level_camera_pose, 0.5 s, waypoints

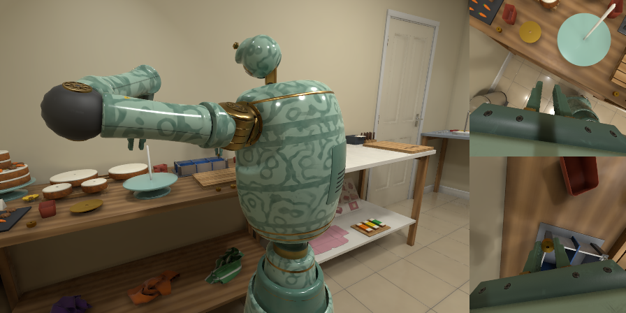R -112 300 1401, -1 100 -1, 81 1 -58, 23. L -322 115 696, -33 92 23, 75 10 65, 22. Base. Camera 1222, -1 22 97, 100 3 0
R472575600499600499581501442023 L419529424467592523575510565022 B500500500

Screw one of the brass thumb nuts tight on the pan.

R472575600499600500563500423000
